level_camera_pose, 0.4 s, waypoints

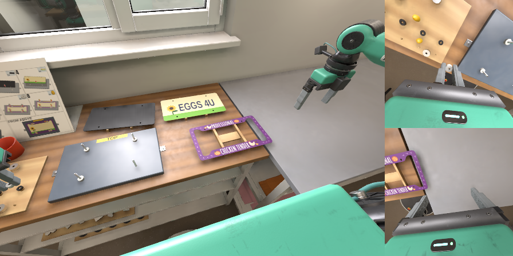R 425 349 435, 0 100 0, 96 0 28, 110. L -504 420 171, -1 100 0, 84 0 54, 17. Base. Head -16 48. Camera 524, 0 75 67, 100 0 0
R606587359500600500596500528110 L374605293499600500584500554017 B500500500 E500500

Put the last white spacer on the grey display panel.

L408605304500600501590499543011
